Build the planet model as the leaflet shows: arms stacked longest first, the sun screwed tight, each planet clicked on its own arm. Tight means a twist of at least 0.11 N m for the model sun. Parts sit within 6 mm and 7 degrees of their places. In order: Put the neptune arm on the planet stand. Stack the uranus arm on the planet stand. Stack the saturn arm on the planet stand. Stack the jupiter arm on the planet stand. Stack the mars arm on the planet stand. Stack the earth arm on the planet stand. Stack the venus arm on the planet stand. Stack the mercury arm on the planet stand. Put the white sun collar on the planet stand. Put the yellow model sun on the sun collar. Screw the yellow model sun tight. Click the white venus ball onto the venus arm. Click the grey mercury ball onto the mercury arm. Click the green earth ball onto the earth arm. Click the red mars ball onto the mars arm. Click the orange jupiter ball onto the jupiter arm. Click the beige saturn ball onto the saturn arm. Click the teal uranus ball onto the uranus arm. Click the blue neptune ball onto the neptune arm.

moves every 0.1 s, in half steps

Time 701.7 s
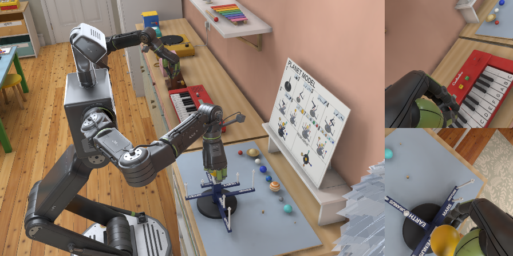C532 R507708508485589544530547417059t515509624i524584626m506584625r490542558l478541553e449661458 L463694674500600500402500520000t515457624i524449625m505449625r490459561l478460555e374667710

R507498506500382500500r500499504l500500503
R505498507500382498500r500500504l500500503
R502498509500380498500r500500502l500500502
R502498509500380498500r500500502
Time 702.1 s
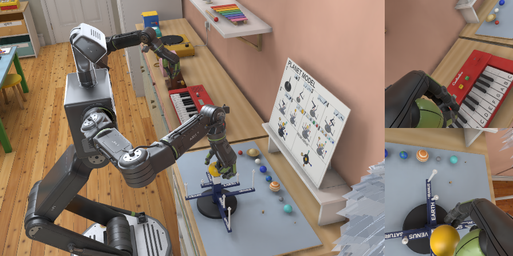C532 R507707509457589517584546470060t515510624i524584626m506584625r490541564l478540557e449663458 L463694674500600500402500520000t515457624i524449625m505449625r490459561l478460555e374667710

R500500510500380500500r500500502e509496506
R498498510500380500500r500500502l501500501e509496506
R494498509500380498500r500499501e509498506
R492498507500380498500e509498506
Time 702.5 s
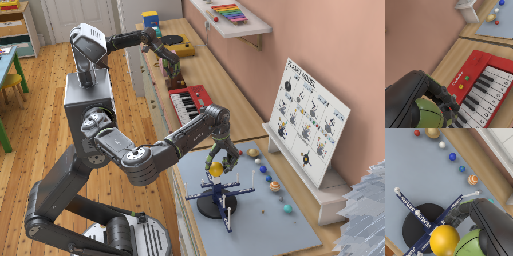C532 R507708509461589478576545546060t515510624i524584626m507584625r490541566l479540559e451662459 L463694674500600500402500520000t515457624i524449625m505449625r490459561l478460555e374667710

R490498506500380498500l500499501
R489498504500382500500
R489498502500382500500
R490498500500382500500e510496508
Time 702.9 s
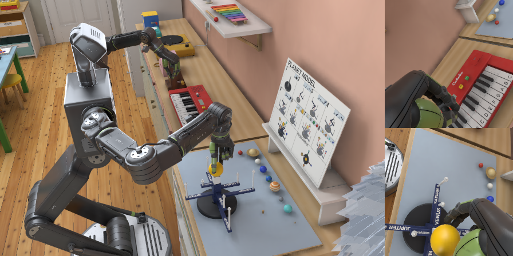C532 R506707510493589456513545589060t515510624i524584626m506584625r490540566l479539560e454663461 L463694674500600500402500520000t515457624i524449625m505449625r490459561l478460555e374667710

R488498497500380498500
R489498496500380498500
R491500494500382500500
R493498492500380500500e503498503
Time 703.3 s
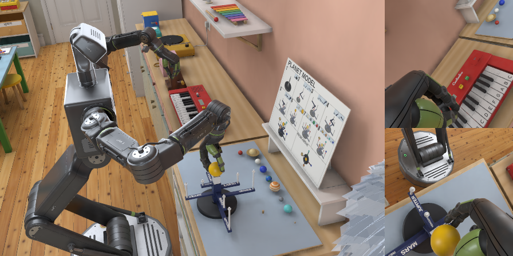C532 R506708509531589467440545566060t515510624i524584626m507584625r490540566l479539560e455663462 L463694674500600500402500520000t515457624i524449625m505449625r490459561l478460555e374667710

R494498490500380500500e498494500
R496498491500382500500
R498500489500382500500
R500498490500384500500
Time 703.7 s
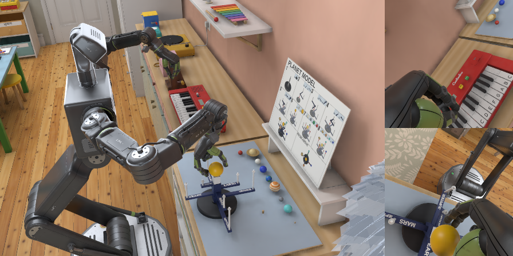C532 R506707509546589504411546496060t515510624i524584626m507584625r490540566l479539560e454663461 L463694674500600500402500520000t515457624i524449625m505449625r490459561l478460555e374667710

R502498492498400500500
R501498494498424500500
R501500496500456500500
hold
